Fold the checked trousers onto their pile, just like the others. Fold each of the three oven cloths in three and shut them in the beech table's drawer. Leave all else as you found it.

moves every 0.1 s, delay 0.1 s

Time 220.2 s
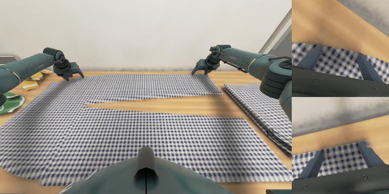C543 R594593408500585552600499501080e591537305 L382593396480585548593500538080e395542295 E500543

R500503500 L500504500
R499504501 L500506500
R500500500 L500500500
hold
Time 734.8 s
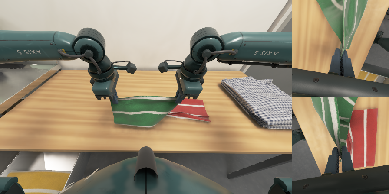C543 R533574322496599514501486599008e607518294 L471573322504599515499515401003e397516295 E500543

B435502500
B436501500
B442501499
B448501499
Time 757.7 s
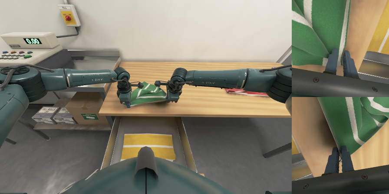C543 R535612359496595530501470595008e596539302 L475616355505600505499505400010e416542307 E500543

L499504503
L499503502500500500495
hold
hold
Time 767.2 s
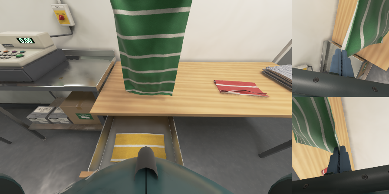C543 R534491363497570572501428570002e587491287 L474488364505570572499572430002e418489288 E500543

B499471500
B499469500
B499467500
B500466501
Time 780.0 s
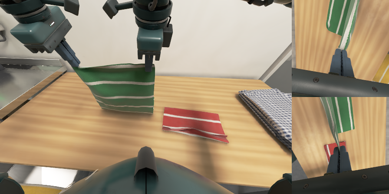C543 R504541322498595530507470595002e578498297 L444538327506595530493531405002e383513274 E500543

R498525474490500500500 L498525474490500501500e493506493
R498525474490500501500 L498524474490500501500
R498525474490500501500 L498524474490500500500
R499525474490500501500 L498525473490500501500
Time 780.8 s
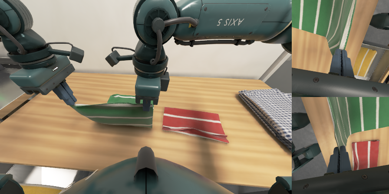C543 R502562299496600502507499600002e579508302 L443559305504600501493501400002e377520269 E500543

R498518481492500501500 L498519481492500500500
R499513487494500501500 L499513487494500500500
R500507493 L500506493
hold
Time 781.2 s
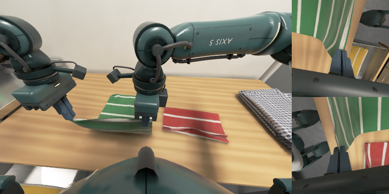C543 R501570292495599491507509599002e578513304 L442567297503599490493491401002e375524268 E500543

R500500500499500500500 L500500500
hold
hold
L500500500499500500500
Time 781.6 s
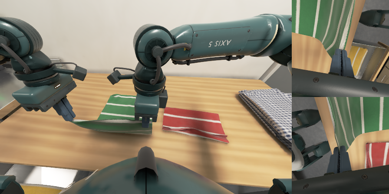C543 R501570292495599490507510599002e578513305 L442567297503599490493491401002e375524267 E500543

hold
hold
hold
hold
R500494498 L499494498
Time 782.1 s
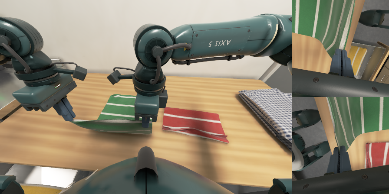C543 R501570292495599490507510599002e578513305 L442567297503599490493490401002e375524268 E500543

R499487495499500500500 L499487495499500500500e500493497
R498480493 L499480493498500500500e501490497
R498476492498500500500 L498477492
R499474492 L498475492
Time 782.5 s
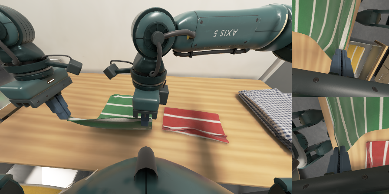C543 R501564290495599490507511599002e578511304 L442561295503599488493488401002e375522267 E500543

R499475492 L499475493499500500500
R500480494 L500479495
R500486496 L500486497
R500493498 L500493499
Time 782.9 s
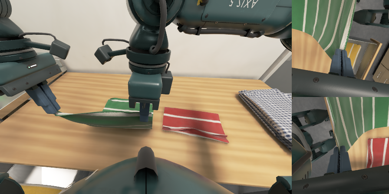C543 R501554287495599489507512599002e577506302 L441551292503599487493488401002e376519266 E500543

L500498500
L500500500
hold
hold
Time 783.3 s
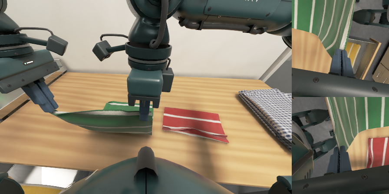C543 R500553287495599489507512599002e577506302 L441550292503599487493488401002e376518266 E500543

hold
hold
hold
hold
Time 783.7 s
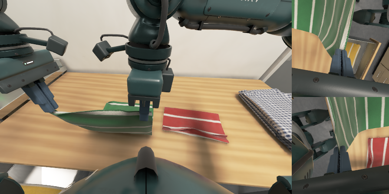C543 R500553287495599488507512599002e577506302 L441550292503599487493488401002e376518266 E500543

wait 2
L500501500
R499505499 L500506498
R499512497499500500500 L499512496499500501500
R498520494498500500500 L499519495
R498524494498500500500 L499524495498500500500
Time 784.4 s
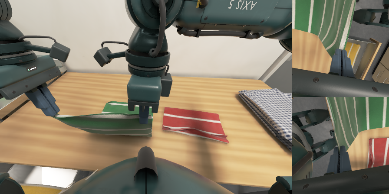C543 R500557286495599488507513599002e577507302 L441554291503599487493487401002e376519266 E500543

R499526495498500500500 L499527495
R499526497498500501500e500510504 L499526497498500500500
R499526498497500501500 L500526499497500500500
R500526499497500500500 L500527499497499501500e499506501
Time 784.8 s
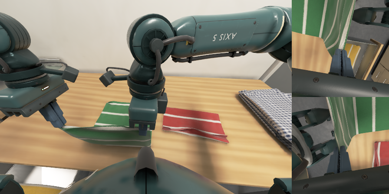C543 R500568284495599485507516599002e576511305 L441565290503599484493484402002e374524265 E500543

R500526500496500500500 L500527500497499501500e499504501
R500526500496500501500 L500526501497500500500
R500525504496500501500 L500525504496501500500
R501524507496500500500 L500525508496500500500
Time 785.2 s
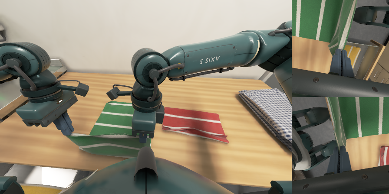C543 R500579284494598479507521597002e576518307 L441577290502598479493479402002e374527266 E500543

R501523511496500500500 L501524512496500500500
R500521513496500500500 L501523514496500500500
R501521514496500500500 L501522515496500500500
R501520515496500501500 L501521516496500500500
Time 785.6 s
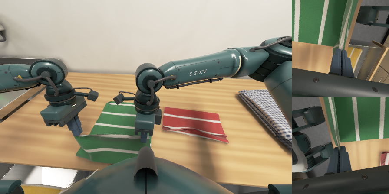C543 R500588289494596473507527596002e577526309 L441587295502596473493473404002e376530270 E500543

R501519516496500501500 L502520517496500501500
R501519517496500500500 L502519518496500501500
R501518517496500500500 L501518519496500500500
R501517518496500500500 L501517519496500500500
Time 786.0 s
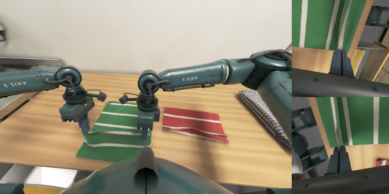C543 R500597295494594467507533594002e578533309 L442595302501594467493467406002e380532278 E500543

R502516518495500501500 L502517519495500500500e512504517
R502517519495500501500 L502517519495500500500e513503517
R502517519495500500500 L502517520496500500500
R501516519495500500500 L502517520496500501500
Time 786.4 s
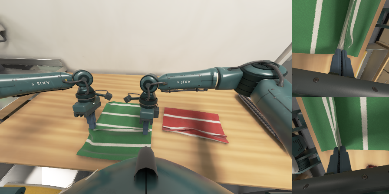C543 R501605303493592461506540592002e577540310 L442603311501592460493460408002e385535285 E500543

R501515519496500500500 L501516520496500501500
R501515519496500500500 L501515519496500500500
R501512515 L501512515497500500500
R501508511498500501500 L501508511498500500500
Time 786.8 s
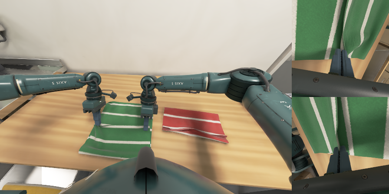C543 R502611311493589455506545589002e574545310 L443610319501589455494455411002e392539292 E500543

L501504505
hold
R499500500
hold
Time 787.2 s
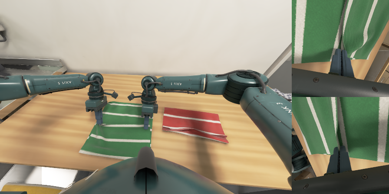C543 R502613313492588454506546588002e573547311 L443612321500589454494454412002e394540294 E500543

hold
R500500500500500499520 L500500501500500500520
R500499502503501499500 L500499503503500500500
R500498505506501499500 L500498505506500500500
R501498507509500499500 L500498506508500499500
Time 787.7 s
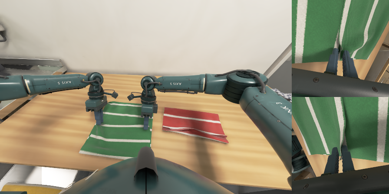C543 R502613314493589456507545589014e573546311 L443612322500589455494455411016e394540294 E500543

R501499508510500499500 L501500508510500499500
R501500509510500499500 L500501509511500499500
R501500510511500499500 L501500510511500499500
R501499511510500500500 L501499511510499499500
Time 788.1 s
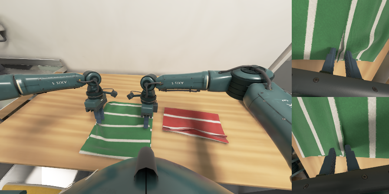C543 R502612317494595468507532594022e574543311 L443611325501595468493468405022e391539292 E500543

R501498513509500500500 L501499513509500499500
R501497514508500499500 L501497513508500499500
R501494515508500499508 L501494515507500500508
R502485522507500499500 L503487523507500500500
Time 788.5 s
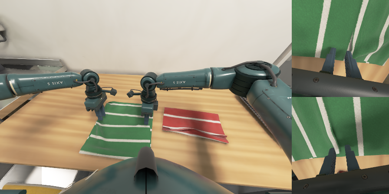C543 R502611322495598482507519598022e574540311 L443610330503598481493481402022e390538290 E500543

R504478532506500500514 L505482533507500500514e511489509
R505483539506500500500e496488500 L507486540506500499500
R506492544506500500500 L508493544505500499500
R505502543 L507503545504500500500
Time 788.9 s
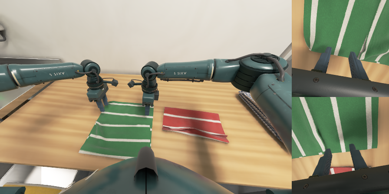C543 R504604335496600492508509599040e573535311 L445604343503600491493491401040e394534294 E500543

R504511539502500499500 L505511544
R502518529 L503516533501500500500
R501521518 L501516520
R501516508 L500512509
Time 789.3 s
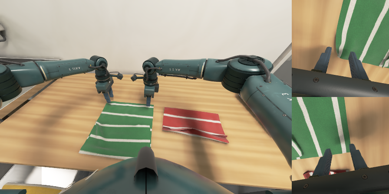C543 R506608351497600495507505600040e567538312 L447607360503600494493494400040e405538302 E500543

R500508503 L500507503
R500503500 L500503500
hold
hold
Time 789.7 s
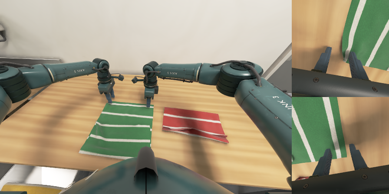C543 R506612354497600496507505600040e566541312 L447611363503600495493495400040e408540303 E500543

hold
R500501500500501501500 L500500494
L500501488
R500503499499500501500 L500502488
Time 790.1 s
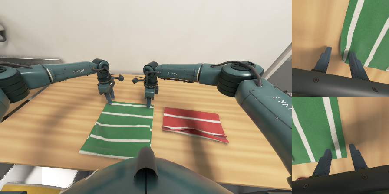C543 R506613353496600496508505600040e566541312 L448611361503600495493495400040e407540303 E500543

R500504499 L500504492
R501506499 L500507496
R501506499 L500509498
R500505499 L500506499
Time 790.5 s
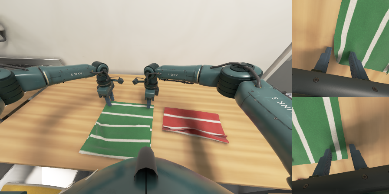C543 R506615353495600495508506600040e567542312 L447613358503600495493495400040e404540301 E500543

hold
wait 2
L500501500
R500501500 L500502500
R500502500 L501503500
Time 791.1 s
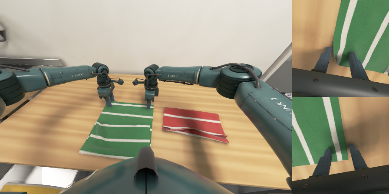C543 R506615353495600495508506600040e567543312 L447614358503600495493495400040e404541301 E500543

R500503500 L501503500
L500503500
R500502499 L499503500
L500503500
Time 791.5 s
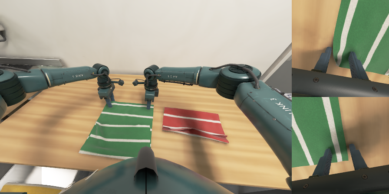C543 R506616353495600495508506600040e566543312 L448615358503600495493495400040e404541301 E500543

R500502500 L500504500
R500503500500500500496 L500504499500500500497
R500503499 L499503498
R500503497500500500496 L499503497499501499493
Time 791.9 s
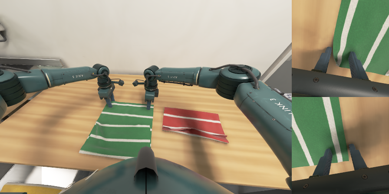C543 R506617353495600495508505600037e566543312 L448615358503600496493496400040e404541302 E500543

L499503496
R500503496499500500496 L500503495499500500495
R499503495 L500503495
R499503495499500500495 L499503495498500500496
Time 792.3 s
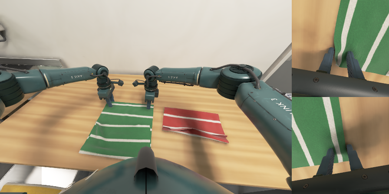C543 R506617352495600496508504600030e567543312 L448615358504600496493497400029e403541301 E500543

R499503495 L499504495498500500500
R500503496499500500497 L499503495498500500496
R500502496 L499504495
R500502496499500500496 L499504495499500500496
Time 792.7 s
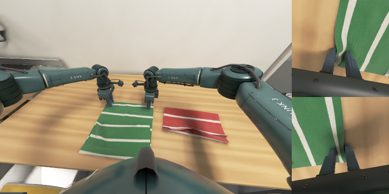C543 R506617351495600496508504600022e568543312 L448615357504600496492496400022e403541301 E500543

L499504495
R500503497500500500491 L499504494498500500491
R499503496500500500491 L499504494498500500491
R500503497500500500495 L499503496499499500495
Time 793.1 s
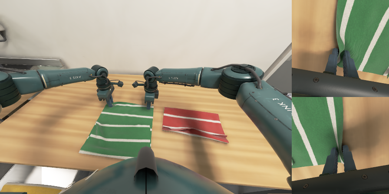C543 R506617350495600495508505600009e568543312 L447616356504600496492496400009e402541300 E500543

hold
hold
R500502500 L499504499
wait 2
R500497497 L499498496
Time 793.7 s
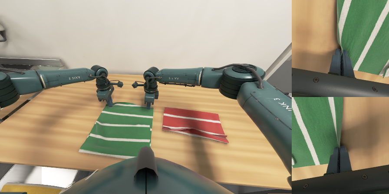C543 R506617349495600495508505600003e568543312 L447615355504600495493496400003e401541300 E500543

R500490493 L499491492499501501500
R499482489500499500500 L498482489
R499477485 L498477487
R499477483501499499500 L498477485501500500500
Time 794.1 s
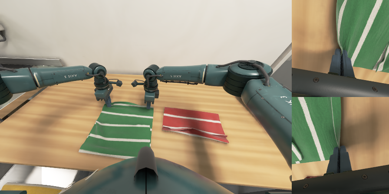C543 R505612345495600495507505600003e570540311 L447610351503600495492495400003e399539298 E500543

R499478484503500499500 L498478485503500500500
R498479483504500500500 L498479484504500500500
R498480481504500500500 L499480483504500500500
R498481480504500500500 L498480482503500500500
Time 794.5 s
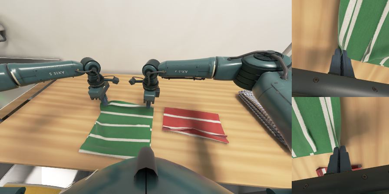C543 R505602338496600500507501600003e574534310 L446601344503600499492499400003e393534293 E500543

R498482480503500500500 L498482482503500500500
R499486483502500499500 L499487486503500499500
R500491488502500499500 L499492490
R500496494 L499496495501500500500
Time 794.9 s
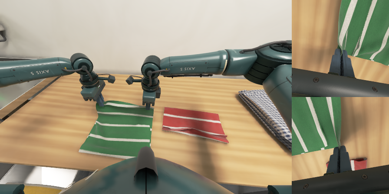C543 R504595330496600504507496600003e577528309 L446594337504600504492504400003e387531287 E500543

hold
L500500500
hold
hold
B495500500
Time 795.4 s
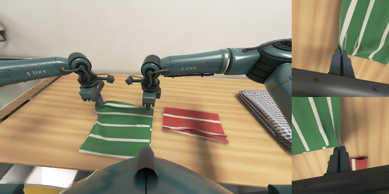C543 R504595329496600505507495600003e578527309 L446594336504600505492505400003e386531286 E500543

B483501500
B467503500
B455503500
B452503500
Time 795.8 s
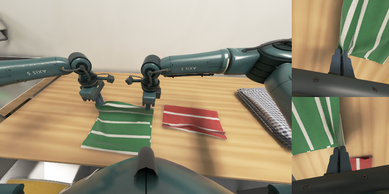C544 R504595329496600504507496600003e577527308 L446594336504600504492504400003e386531285 E500543

R500500500 B457503500
B471502500
hold
hold
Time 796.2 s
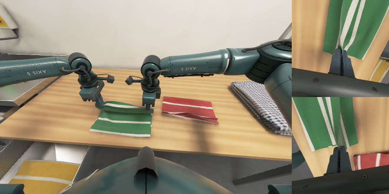C543 R504595329497600505507495600003e578527309 L446593337504600505492505400003e386531287 E500543

hold
hold
hold
hold
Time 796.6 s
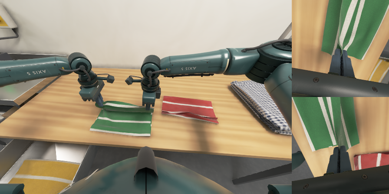C543 R504595329497600505507495600003e578527309 L446594336504600505492505400003e386531286 E500543

hold
hold
R499502497502500500500 L499502497502500500500
R498504493505500500500 L498504494505500500500
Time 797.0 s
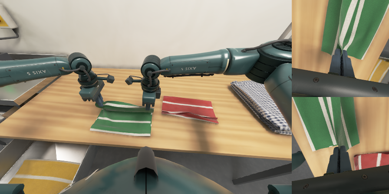C543 R504595329497600505507495600003e578527309 L446594336504600505492505400003e386531286 E500543

R498506489508500500500 L498506491508500499500
R497508487510500499500 L498508488510500499500
R497511486511500499500 L497510487511499499500
R496512486511500499500 L497511487511499499500
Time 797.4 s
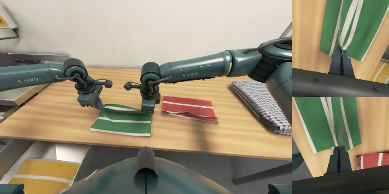C543 R503597325497599515507485599003e577526309 L445596333505599515492515401003e382532281 E500543

R497512486511501500500 L497512488510500499500
R497513485510500500500 L497513488510500499500
R497515485510500499500 L497515487510500499500
R497516485510500499500 L497516487511500499500
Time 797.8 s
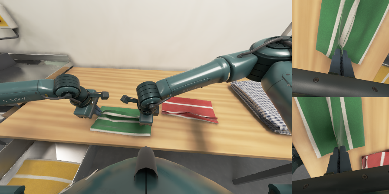C543 R502603319498595531507469595003e573526309 L444601327506595530493530405003e377536273 E500543

R496517485510500499500 L497517487510500499500
R497518486509500499500 L498517488509500499500
R497515489507500500500 L498514491507500500500
R498510493504500500500 L499510495504500500500
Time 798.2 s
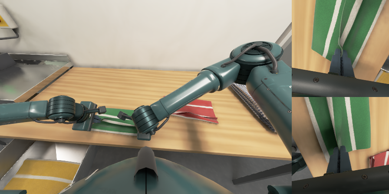C543 R501610313499590544506456590003e565529311 L443608322507590544493544411003e373541267 E500543

L499505497502500500500
R500501499501500500500 L500502499
hold
hold
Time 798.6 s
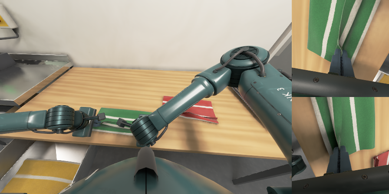C543 R500612311499588548506452588003e562532312 L442611320507588547493548412003e372542265 E500543

hold
hold
R500501501
hold
R501501501
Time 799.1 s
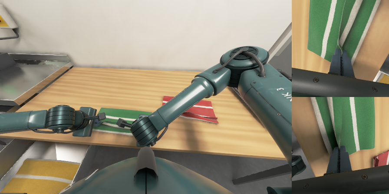C543 R500613311499588548506452588003e562532312 L442611320507588547493548412003e372542265 E500543

hold
hold
hold
R500498498495501500513 L499498498495500500513
R500496497490502500526 L499497497490501500525
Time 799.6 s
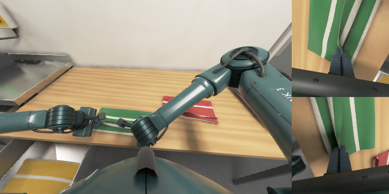C543 R500613311499588548506452588003e563532312 L442611320507588547493548412003e372542265 E500543

R500496497488502501500 L499496497488502501500
R499497497487502501524e512497499 L500497496487502501524
R499498498486502501500 L500498495487503501500
R500499499487503502512 L499500494487503502512e506492510
